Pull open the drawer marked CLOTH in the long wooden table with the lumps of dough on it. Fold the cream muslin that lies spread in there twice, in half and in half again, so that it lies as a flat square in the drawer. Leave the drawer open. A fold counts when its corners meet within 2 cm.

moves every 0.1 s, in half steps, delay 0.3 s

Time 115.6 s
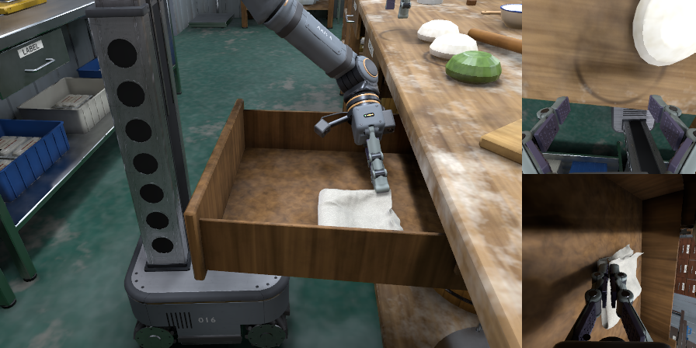C533 R553598398508559420484421440002e491507434 L591552533500600500501500400106e510501532

R499492503500500500508
R495476510506498498500
R492462520511494496507
R490454516521492493500
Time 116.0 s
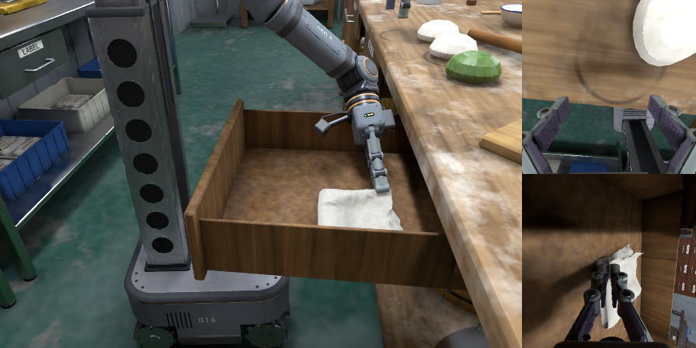C533 R553597398508559420484421440011e491507434 L591552533500600500501500400106e510501532

R489460506527488491512
R493470490532486490500
R494480481534484489507
R499484477536484488500
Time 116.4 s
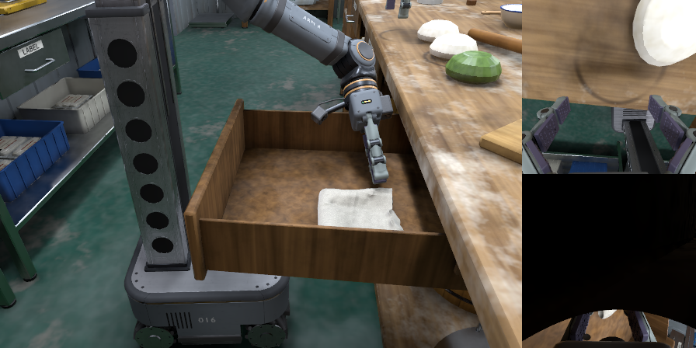C533 R552591401513567427485429431023e476508435 L591552533500600500501500400106e510501532

R498488475536484488510
R502490472536484488500
R502494468538484488512
R505496463538484488500
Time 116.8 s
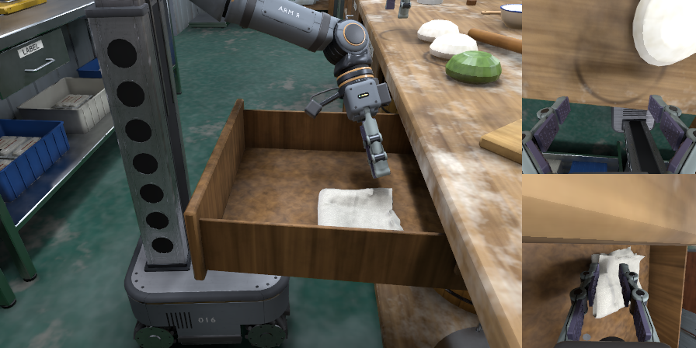C533 R551588397526581448488449415038e463508427 L591552532500600500501500400106e510500532

R506498460538484488512
R506500460539484490500
R506500460539484490511
R507500462537486490500
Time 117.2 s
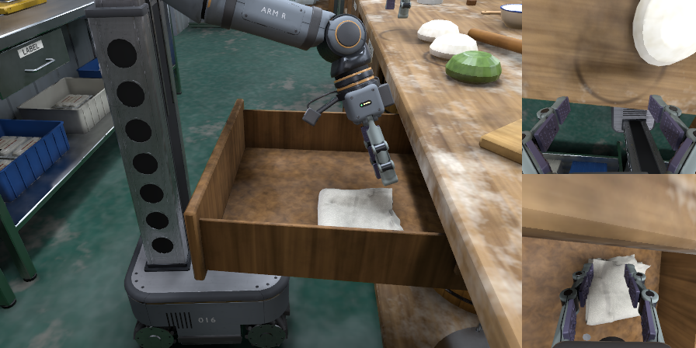C533 R552587390536588471494471404055e457505409 L591552532500600500501500400106e510500532

R506500465535486491506
R505498471529490491500
R503498476521492493500
hold
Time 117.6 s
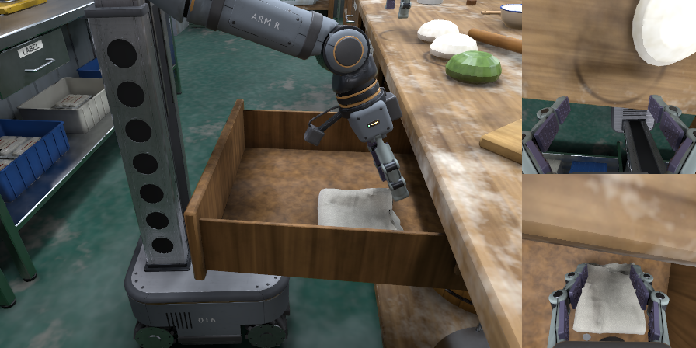C533 R554588384543590495502493400066e457499391 L591552532500600500501500400106e510500532

hold
hold
hold
R498502501509500501500
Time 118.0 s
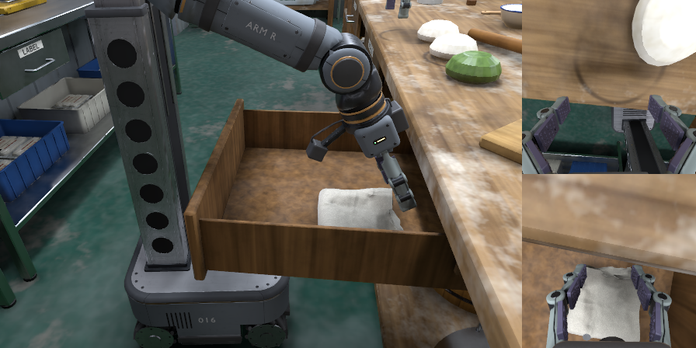C533 R554588381546589502505500400066e458496385 L591552532500600500501500400106e510500532

R497506499515500501500
R497510497527500504500
R495512497533500504497
R497512499535500504500
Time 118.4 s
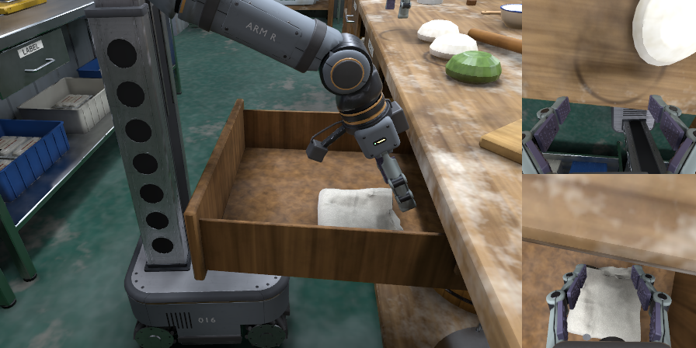C533 R554588381545589506505504400066e459496385 L591552532500600500501500400106e510500532

R498512501532500502500
R501514502524500503500
R503516503515500501500
R506520506
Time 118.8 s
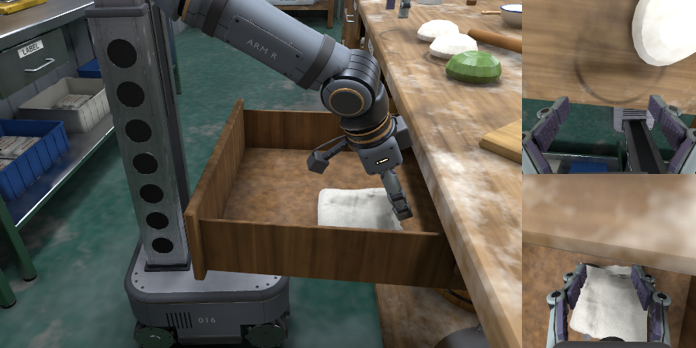C533 R554592381543587525505526403063e463495382 L591552532500600500501500400106e510500532

R509522508
R506516506
R504506505500500500500
R499500503
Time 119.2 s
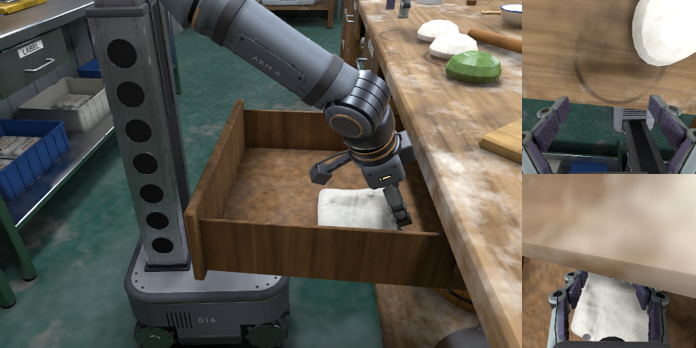C533 R555595382543586529505530405063e468497384 L591552532500600500501500400106e510500532

hold
hold
R498500501
R499504503
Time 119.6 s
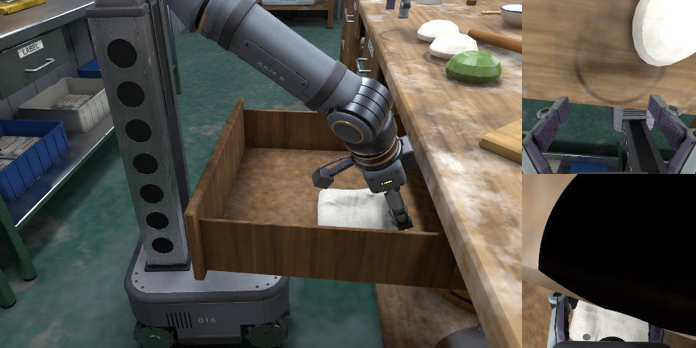C533 R555596382543586530505531405063e469498385 L591552532500600500501500400106e510500532

R501508502
R501510502
R501508502
hold
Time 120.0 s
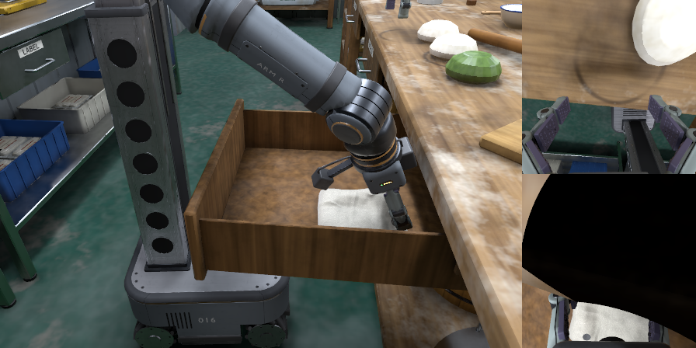C533 R555597382543586529505531405063e470498385 L591552532500600500501500400106e510500532

hold
R498498501
hold
hold
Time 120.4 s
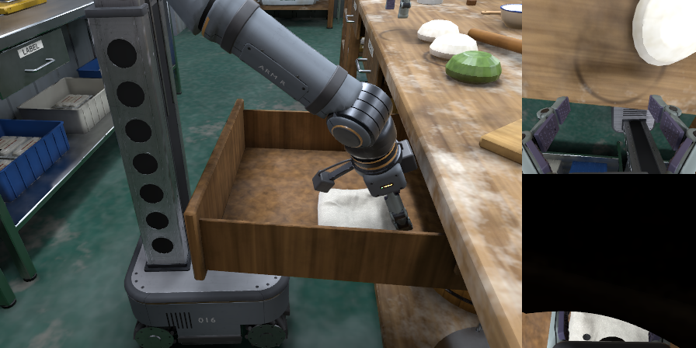C533 R556598382543586529505530405063e471499386 L591552532500600500501500400106e510500532

hold
hold
hold
R497502503492500501500
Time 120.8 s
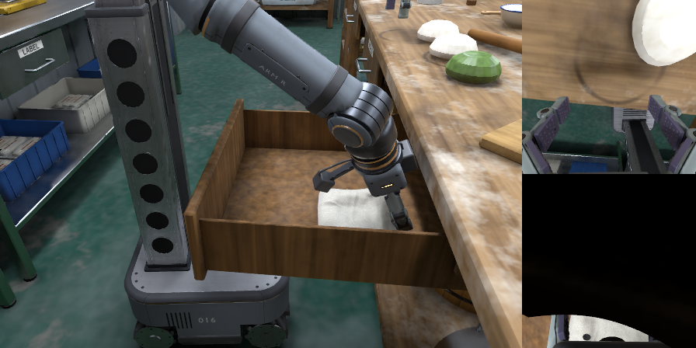C533 R556598382543586529505530405063e471499386 L591552532500600500501500400106e510500532

R496506506483500499500
R496508508476500497500
R497510509474500498504
R499510511474502498500
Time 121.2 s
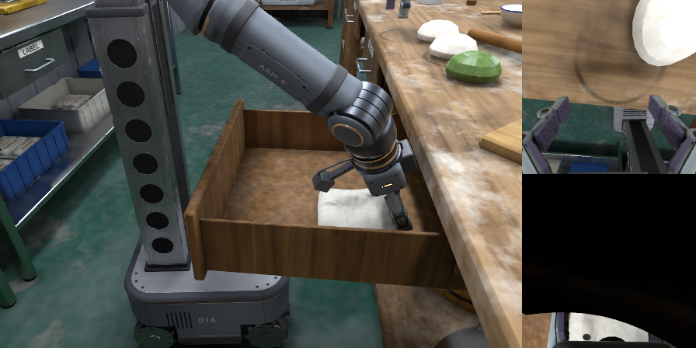C533 R556598382542587526505526404063e470499387 L591552532500600500501500400106e510500532

R499510511477502499507
R499508511481502500500
R501506508487502500504
R501504508493502498500
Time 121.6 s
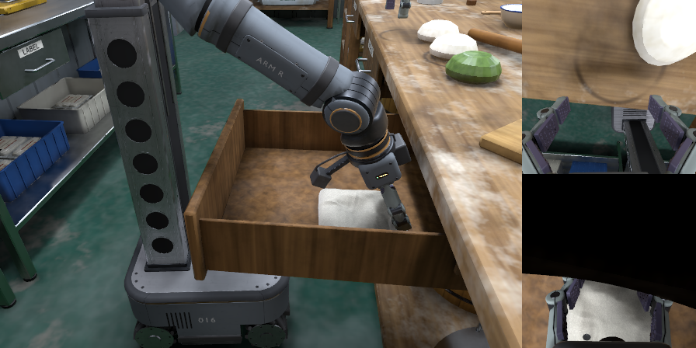C533 R555600384543590510504509400071e467501391 L591552532500600500501500400106e510500532

R502504508496502499504
R501504508
R501504508
R500502506500502500497
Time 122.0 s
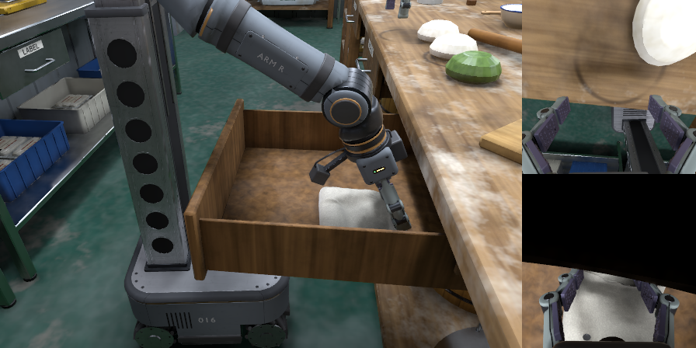C533 R556601385544590505503504400079e466502394 L591552532500600500501500400106e510500532

hold
hold
R499502503502500499496
hold
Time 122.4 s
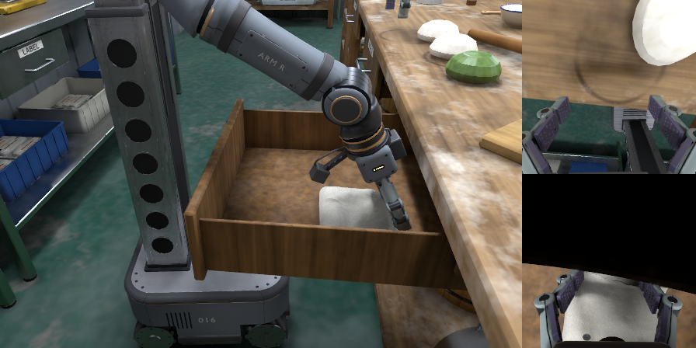C533 R556601386544590504502503400078e466502395 L591552532500600500501500400106e510500532

hold
hold
R499506504501500502505
R500506506501502502509
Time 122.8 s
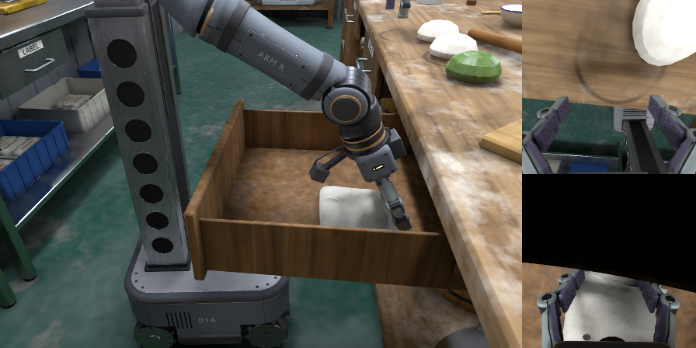C533 R556601386544590504502503400077e466502394 L591552532500600500501500400106e510500532

R500508506
R502506506500502500508
R502504506500502500500
R502504508499502498504
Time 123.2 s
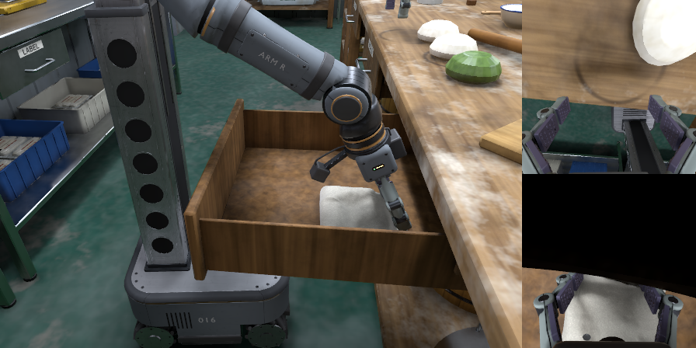C533 R556602386543590503502503400088e466503395 L591552532500600500501500400106e510500532

R501504508
R502504508500504500500
R499502504500502500497
hold
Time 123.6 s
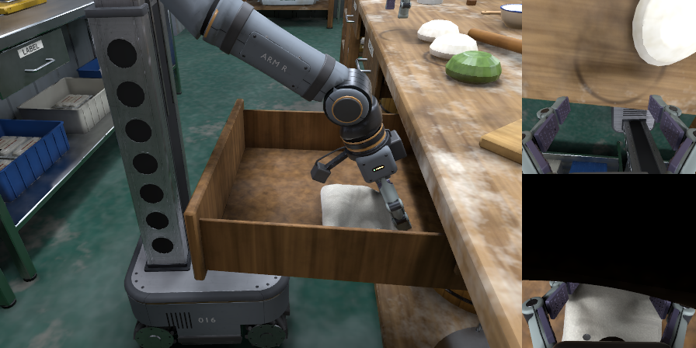C533 R557602387544590502501502400093e467503397 L591552532500600500501500400106e510500532

R499502503
R499502503500500500496
R499502503500500500509
hold
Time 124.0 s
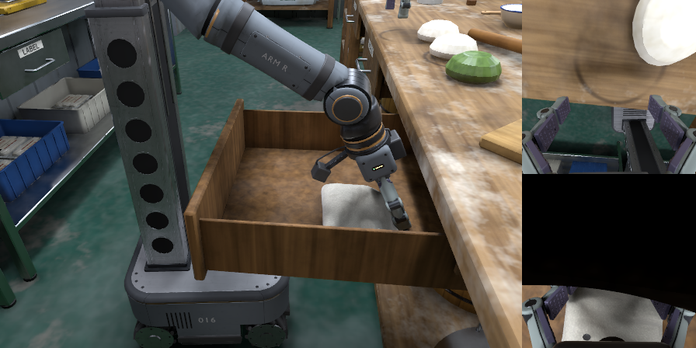C533 R557602387544590502500502400092e467503397 L591552532500600500501500400106e510500532

hold
R498506501
R499508503500502500500
R499508503
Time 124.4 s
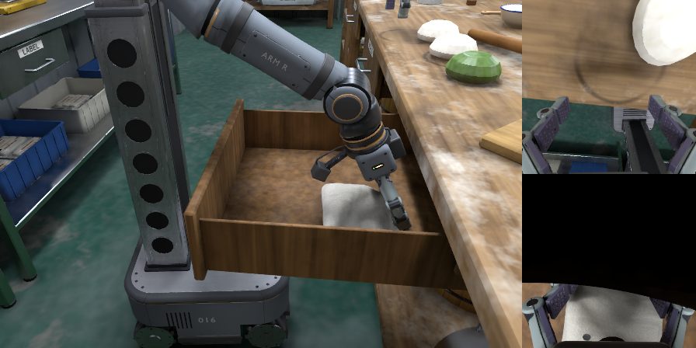C533 R557602388544590501500501400093e467504397 L591552532500600500501500400106e510500532

R499504503
R494488502500500500500
R490466501501500502490
R484446497500504506490
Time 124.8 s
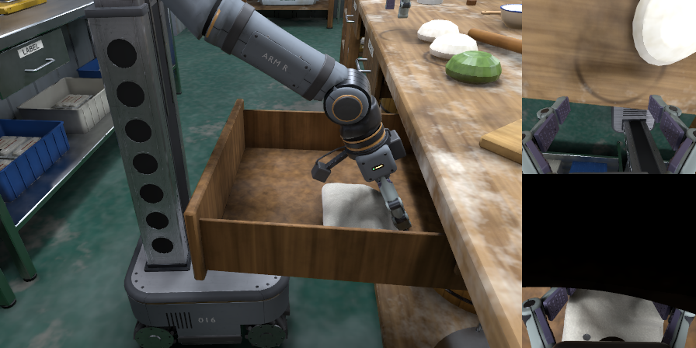C533 R557603388544590500499501400093e467504398 L591552533500600500501500400106e510500532

R475432489499506511490
R460424481500512521460
R450418474500516527460
R452428475502516527460
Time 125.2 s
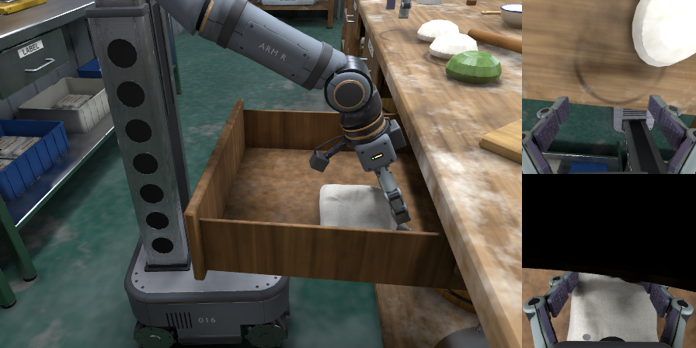C533 R555595387541591500497501400084e462501394 L591552532500600500501500400106e510500532

R462446481501512523466
R477468488
hold
hold
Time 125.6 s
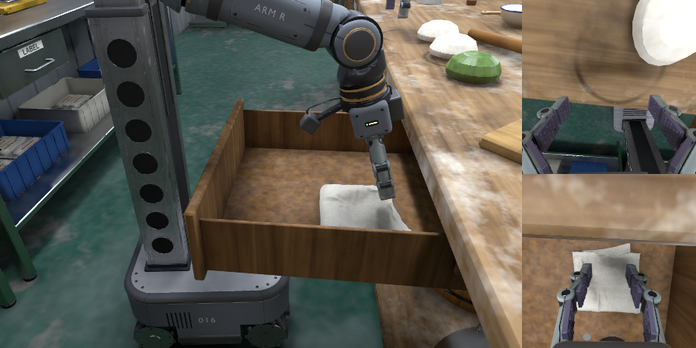C533 R547583383527596497489500401036e457494384 L591552532500600500501500400106e510500532

hold
R503506503505496496504
R508514506508492491513
R518524509512486484500
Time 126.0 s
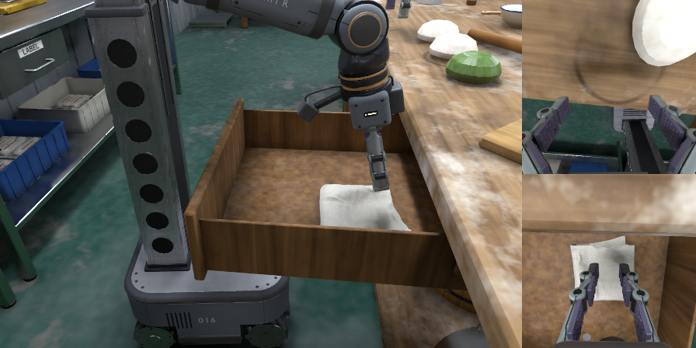C533 R546581382524597497488500401030e457493382 L591552532500600500501500400106e510500532

R523530512515480476521
R525534513517478474500
R525534513517476474506
R523530512515480476500
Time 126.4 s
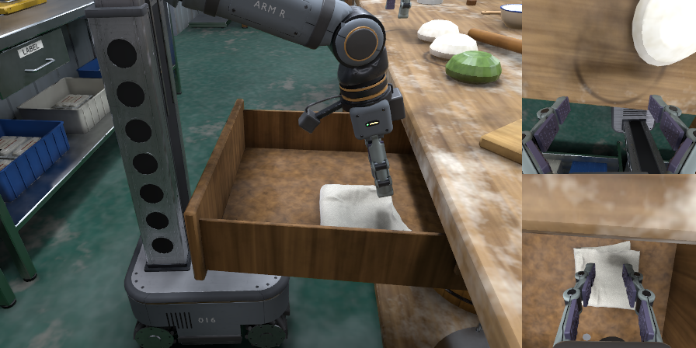C533 R549586384534594507498509400053e458494383 L591552532500600500501500400106e510500532

R520526508512484479500
R517526507508490487500
R515528508
R513528508
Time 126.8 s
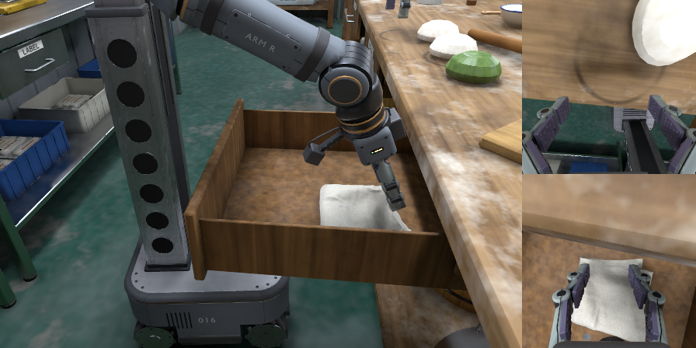C533 R553592386545587520511517402058e461496385 L591552532500600500501500400106e510500532

R511526507
R508520506
R506516504497500499500
R501512504489500499500
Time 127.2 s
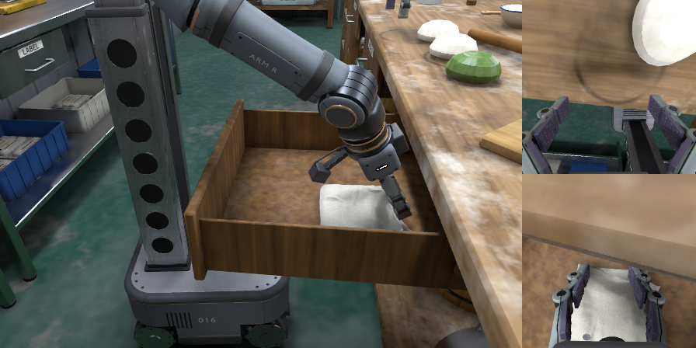C533 R556597387546586522513518403058e465499388 L591552532500600500501500400106e510500532

R499510504482502497500
R496510508480502498500
R496510508483502499504
R498508507489502499500
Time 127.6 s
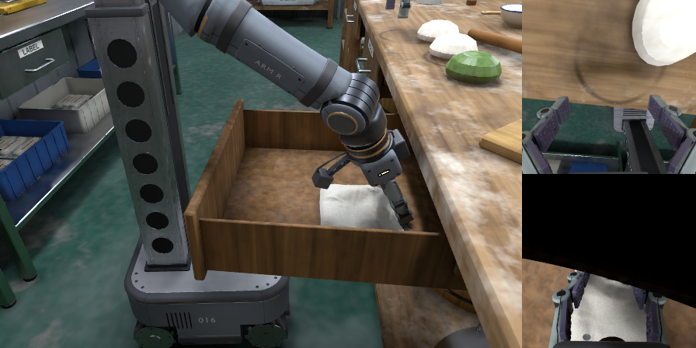C533 R557599387547587517513513402058e466501391 L591552532500600500501500400106e510500532

R498506507494504500508
R498506507
R498504507500504500504
R498504507500504500500
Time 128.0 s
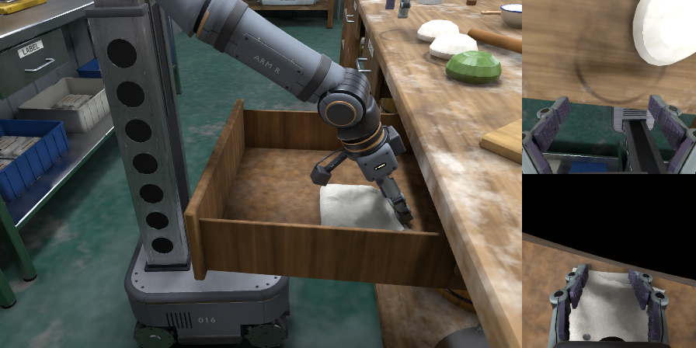C533 R557600388548587509512504401066e465502394 L591552532500600500501500400106e510500532

R498504507500504500503
R498504507500504500500
R500504506500504500504
R500506506498504501500
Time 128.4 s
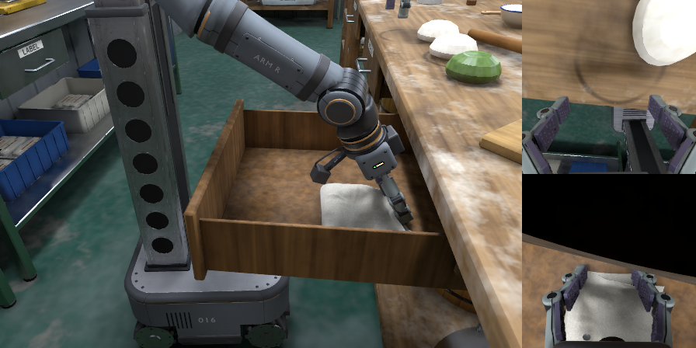C533 R557600389548587507509503400074e465503396 L591552532500600500501500400106e510500532

R500506506498504501504
R498506507
R498504507
R497504505501502502497
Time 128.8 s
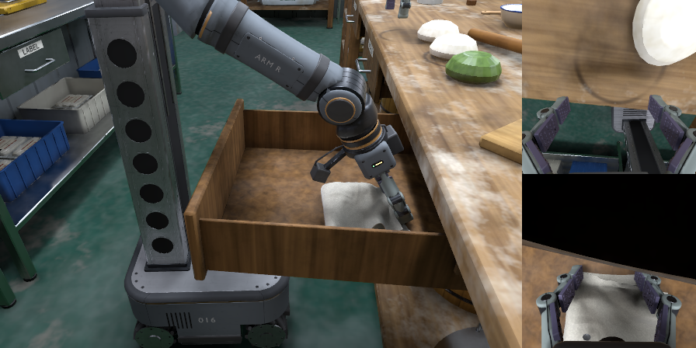C533 R558601390548587506507502400082e465503397 L591552532500600500501500400106e510500532

hold
R499504503501502502508
R499504503503500501510
hold
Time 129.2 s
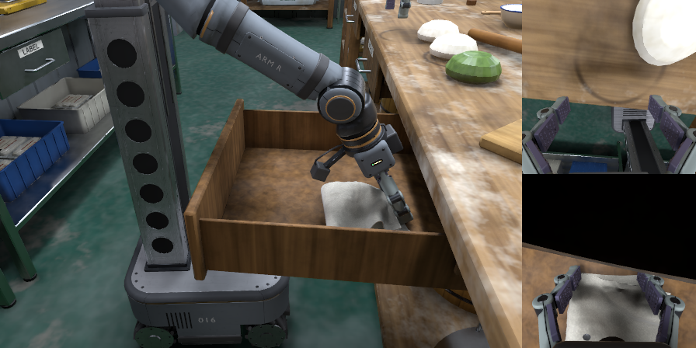C533 R558601391548588504506501400082e465503398 L591552532500600500501500400106e510500532

R498502501502500499496
hold
hold
hold
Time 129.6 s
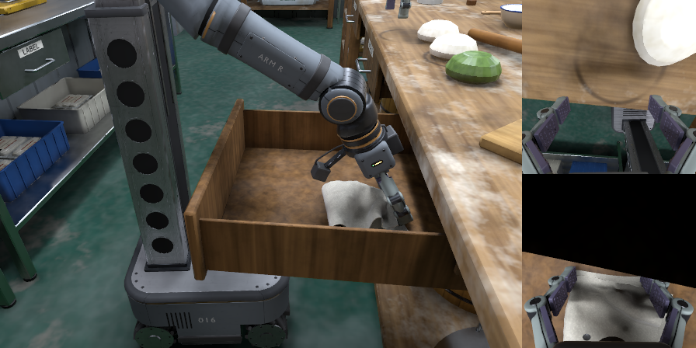C533 R558602391548588505506502400092e466504398 L591552532500600500501500400106e510500532

hold
hold
R496502501509500501500
R496498499515500501494
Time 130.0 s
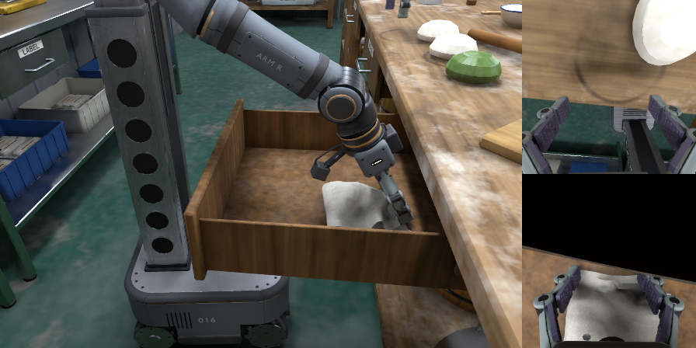C533 R558601391549587504506501400082e465504398 L591552533500600500501500400106e510500532

R496494495520500502500
R496494493520498504490
R496494493516496503500
R494498496511496501490
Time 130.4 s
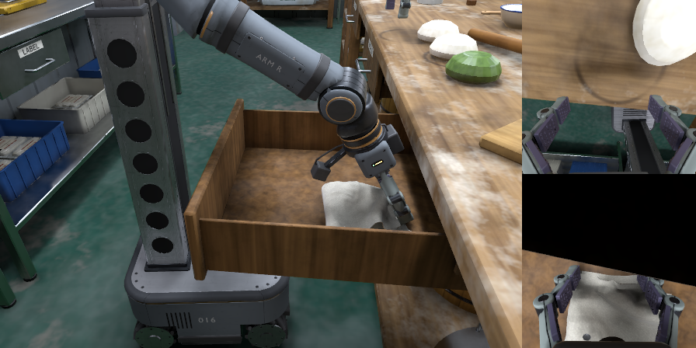C533 R558600390548587510506508401080e465503396 L591552532500600500501500400106e510500532

R494502496502496499500
R493506498494496500500
R494510500487498500500
R495510504485500500504
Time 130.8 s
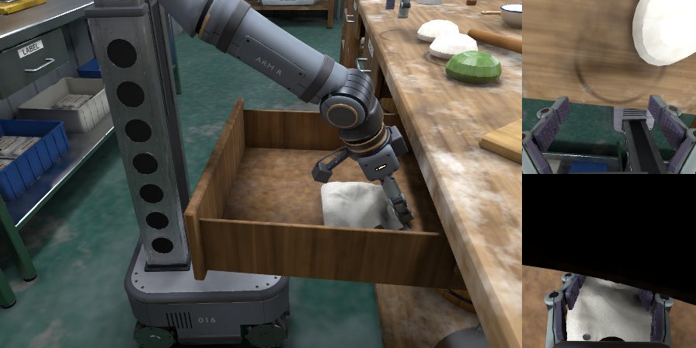C533 R557599389548587515508512401067e466502393 L591552532500600500501500400106e510500532

R496508506487502500500
R496508508492502501508
R498508507496504499500
R500506506498504501504
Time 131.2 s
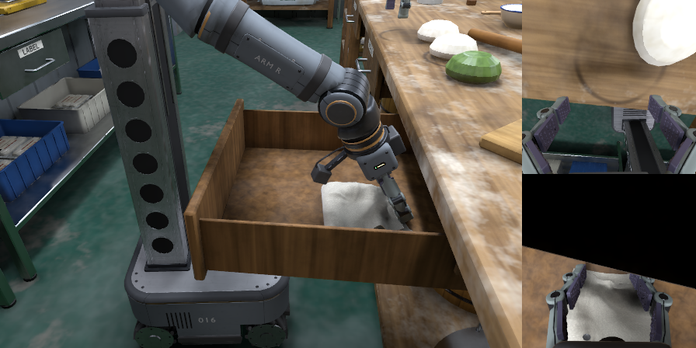C533 R557600389548587508509504401070e465503395 L591552533500600500501500400106e510500532

R498508507498504501500
R500506506498502501503
R500508506498502501500
R500506506498504501503
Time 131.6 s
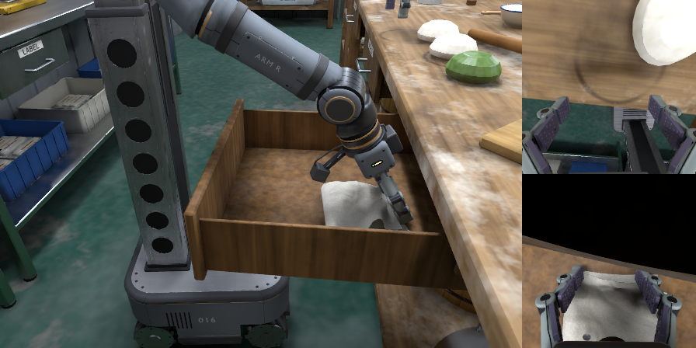C533 R557601390548587504507501400081e465503397 L591552532500600500501500400106e510500532

R500508506
R500506506
hold
R497506505503502501497
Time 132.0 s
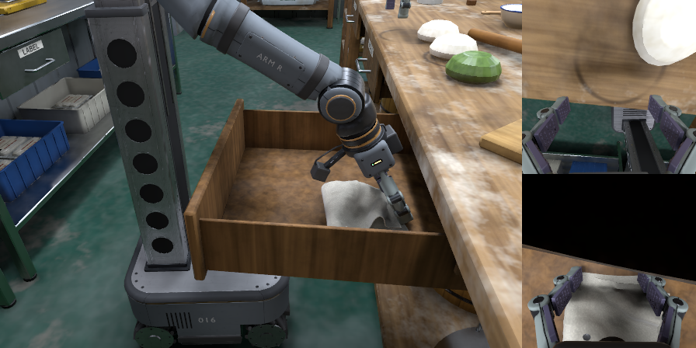C533 R558602391548587502506500400087e465504399 L591552532500600500501500400106e510500532

hold
hold
hold
hold
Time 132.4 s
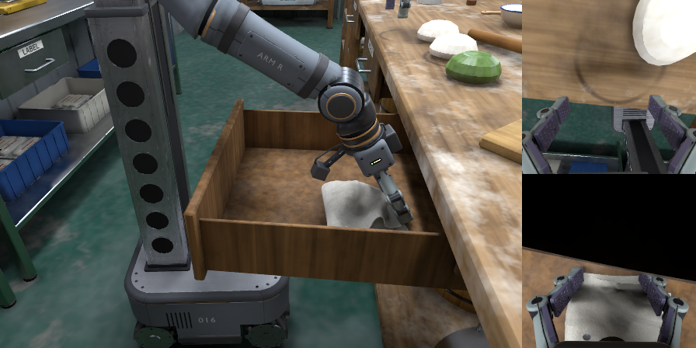C533 R558602391548587501505499400086e465504400 L591552533500600500501500400106e510500532

hold
R499506503500500500500
R499506503498500501500
R497504503494500500500
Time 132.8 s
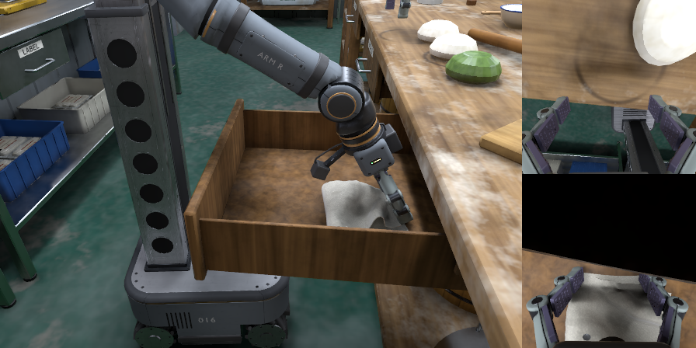C533 R558602391548587501505499400086e465504400 L591552533500600500501500400106e510500532

R497500503489500499500
R497496503481500500500
R498492501475500500500
R498492501477500499500
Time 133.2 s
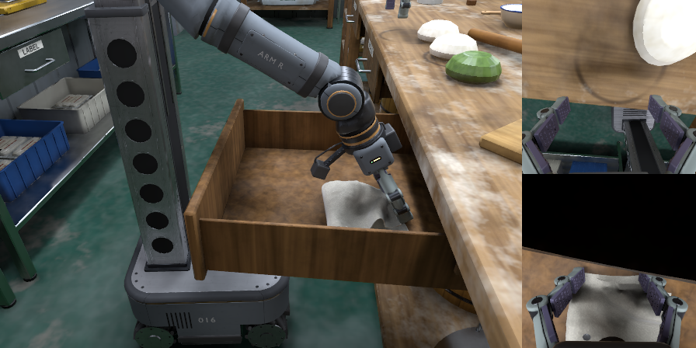C533 R558602392549587498505495400085e465505401 L591552533500600500501500400106e510500532

R496490501480500498495
R492476502
R489460499496500499490
R487448479504504501490
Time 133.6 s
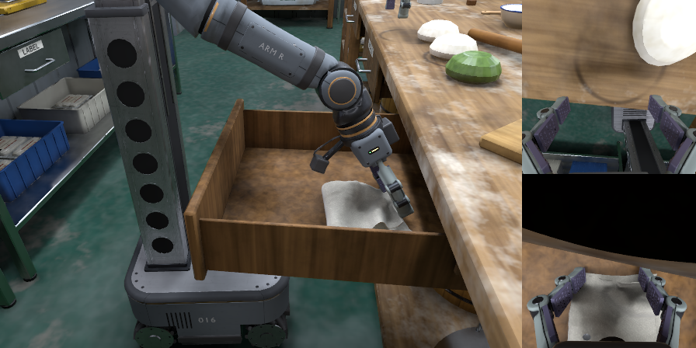C533 R558600392549586487505483402085e463505405 L591552532500600500501500400106e510500532

R485448454513508502490
R486450425522512503460
R487454407527514504460
R492462415525514505462
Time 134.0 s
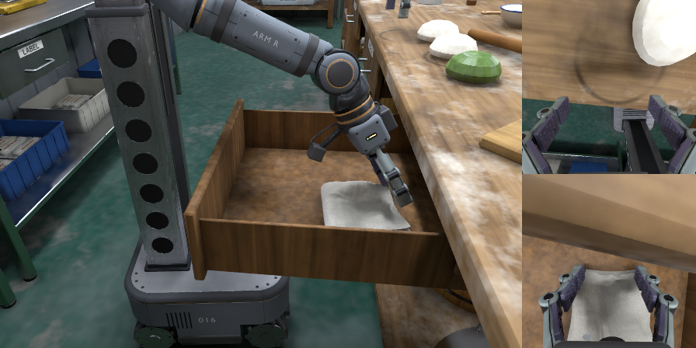C533 R555592388548587488502485401066e458503400 L591552533500600500501500400106e510500532

R491472433518510505500
R495482464511506503500
hold
hold
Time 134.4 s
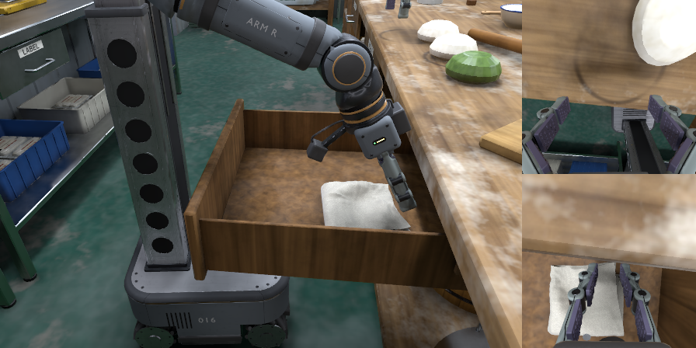C533 R554586373545589497495499400022e458494382 L591552532500600500501500400106e510500532

hold
hold
R504514505503494495500
R507532510506488492503
